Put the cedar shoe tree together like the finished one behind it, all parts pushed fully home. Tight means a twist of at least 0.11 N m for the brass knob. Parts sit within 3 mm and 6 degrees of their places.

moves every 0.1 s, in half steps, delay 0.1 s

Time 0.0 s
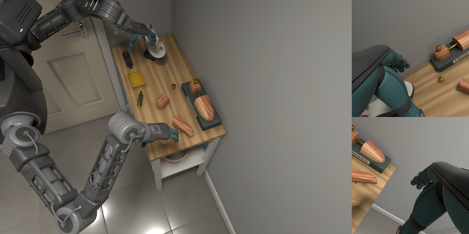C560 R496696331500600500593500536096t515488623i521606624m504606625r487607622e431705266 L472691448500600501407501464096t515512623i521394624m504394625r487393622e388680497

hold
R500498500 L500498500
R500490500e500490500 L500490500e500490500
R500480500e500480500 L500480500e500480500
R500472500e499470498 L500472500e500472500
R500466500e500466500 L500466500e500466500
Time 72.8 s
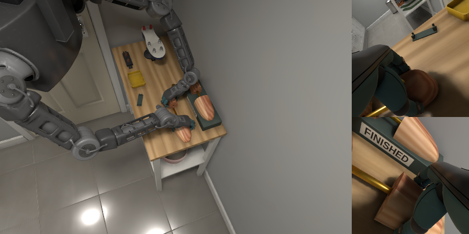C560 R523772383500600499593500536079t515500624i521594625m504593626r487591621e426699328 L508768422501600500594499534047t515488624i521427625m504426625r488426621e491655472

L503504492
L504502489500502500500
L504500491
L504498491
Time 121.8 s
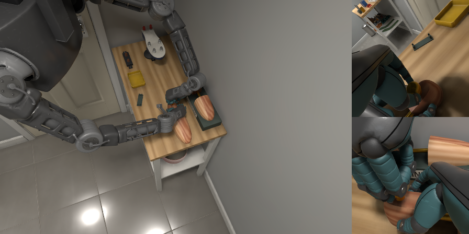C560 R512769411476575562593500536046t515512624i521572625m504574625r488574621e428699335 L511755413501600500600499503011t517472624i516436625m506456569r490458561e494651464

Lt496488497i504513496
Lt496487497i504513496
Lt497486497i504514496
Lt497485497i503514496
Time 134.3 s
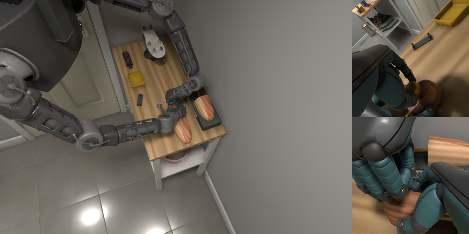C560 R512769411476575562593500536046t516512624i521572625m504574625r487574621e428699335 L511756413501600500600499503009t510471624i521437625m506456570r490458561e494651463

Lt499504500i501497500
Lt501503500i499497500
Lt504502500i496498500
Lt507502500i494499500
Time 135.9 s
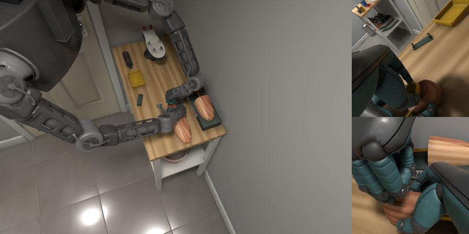C560 R512769411476575562593500536046t516512624i521572625m504574625r487574621e428699335 L511756413501600500600499503011t515472624i515436625m506456569r490458561e494651463

Lt499489497
Lt501489498i502512497
Lt501494499i500506498
Lt501502500i500499500
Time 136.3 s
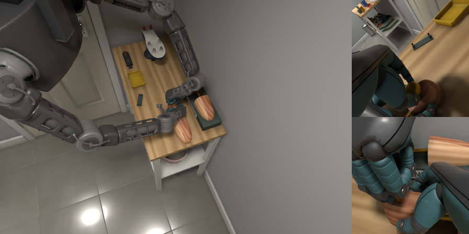C560 R512769411476575562593500536046t516512624i521572625m504574625r487574621e428699335 L511756413501600500600499503011t515472624i517436625m506456569r490458561e494651463

Lt500505500i500496500
hold
hold
hold
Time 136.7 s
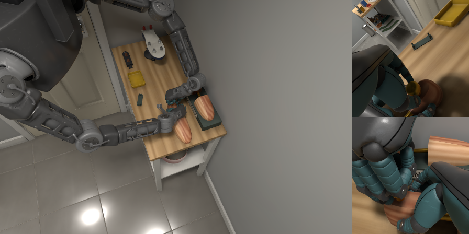C560 R512769411476575562593500536046t516512624i521572625m504574625r487574621e428699335 L511756413501600500600499503016t515476624i516432625m506456570r490458561e494651463

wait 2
Lt500499500i499499500m500500503r500501503
Lm500501505r500501505
Lt500498500i499501500
Lt500496500i499504500m500500502
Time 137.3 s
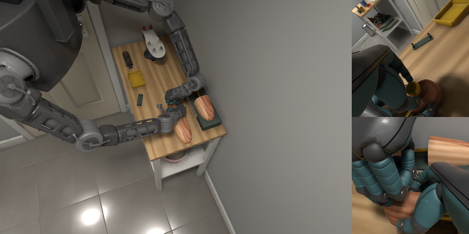C560 R512769411476575562593500536046t516512624i521572625m504574625r487574621e428699335 L511756413501600500600499503017t515476624i516431625m506457573r490459565e494651463

Lt500496500
Lt500496500i500505500
Lt500501500i500503500
Lt501497499i501504499m500500499
Lt501492498i501508497m500500497r500500498
Lt501488497i502511497r500500497
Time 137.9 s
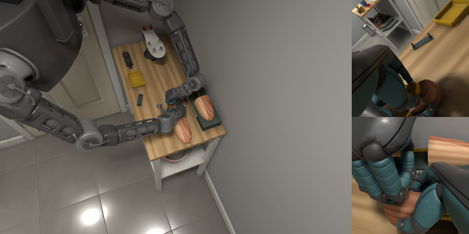C560 R512769411476575562593500536046t516512624i521572625m504574625r487574621e428699335 L511756413501600500600499503012t515473624i515435625m507457574r490459566e494651463

Lm500500497
Lm500500497r500500497
Lm500500497r500500497
Lm500500497
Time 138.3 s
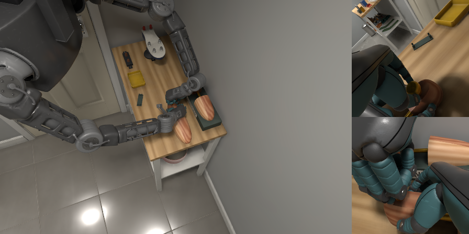C560 R512769411476575562593500536046t516512624i521572625m504574625r487574621e428699335 L511756413501600500600499503011t515472624i516436625m507456570r490459562e494651463

Lm500500497r500499497
hold
Lm500500497r500499497
hold
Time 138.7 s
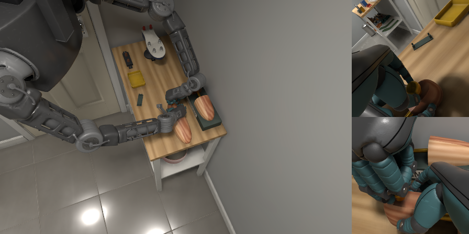C560 R512769411476575562593500536046t516512624i521572625m504574625r487574621e428699335 L511756413501600500600499503011t515472624i516436625m507456566r490458558e494651463

hold
Lm500499498r500499498
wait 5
Lt501491498i501509498m500500501r500500501
Lt500502500i500498500m500500502r500501502
Lt500505500i500495500m500500503
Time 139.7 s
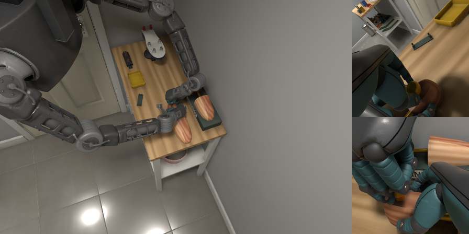C560 R512769411476575562593500536046t516512624i521572625m504574625r487574621e428699335 L511756413501600500600499503012t515472624i515435625m507455563r489457556e494651463

Lr500501502
Lt501503500i499498500m500500502r500500502
Lt502501500m500500502r500500502
Li499500500
Lt501496499i500504499m500500502r500500501
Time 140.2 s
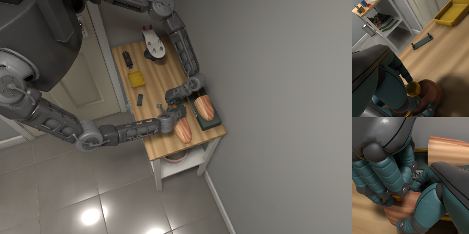C560 R512769411476575562593500536046t516512624i521572625m504574625r487574621e428699335 L511756413501600500600499503019t516477624i515431625m507456567r490458559e494651463

Lt500489498i501511498r500500501
Lt500484497i502515497
Lt497486497i502514497
Lm500500501r500500501
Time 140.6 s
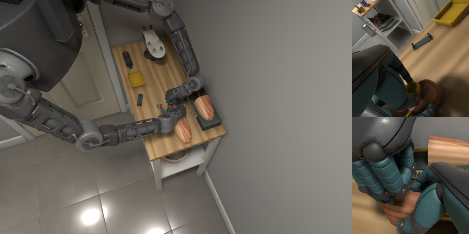C560 R512769411476575562593500536046t516512624i521572625m504574625r487574621e428699335 L511756413501600500600499503011t516471623i515435625m507456568r490458560e494651463

Lt497487497i504514496
Lt496487497
Lt496486497i505515496
Lt497485497i504515496
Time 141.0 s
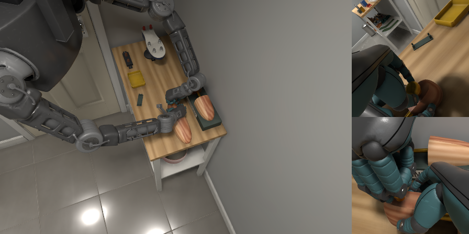C560 R512769411476575562593500536046t516512624i521572625m504574625r487574621e428699335 L511756413501600500600499503010t512471624i518436625m507456569r490458561e494651463

Lt498484497i503516495
Lt500484498i501516496
Lt501484498i499516496
Lt496498500i503503500
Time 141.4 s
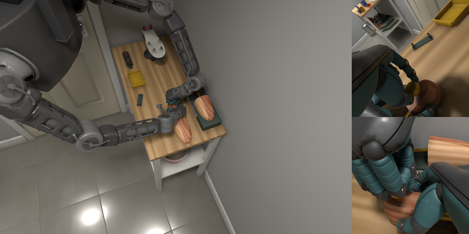C560 R512769411476575562593500536046t515512624i521572625m504574625r487574621e428699335 L511756413501600500600499503004t504466624i527440626m507456569r490458561e494651464

Lt496501500i504500499
Lt495503500i504499499
Lt499505500i501496500
Lt506508500i494493500
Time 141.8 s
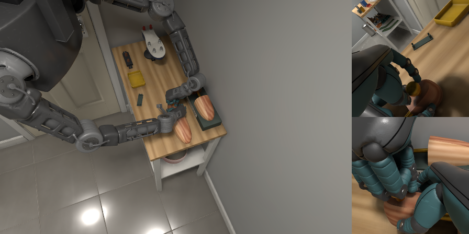C560 R512769411476574562593500536046t516512624i521572625m504574625r487574621e428699335 L511756413501600500600499503005t498467624i532440625m507456569r490458561e494651463

Lt514508500i487492500
Lt516506500i485494500
Lt512501500i490500500
Ri500488497m499493498r501496499 Lt505494499i496507499
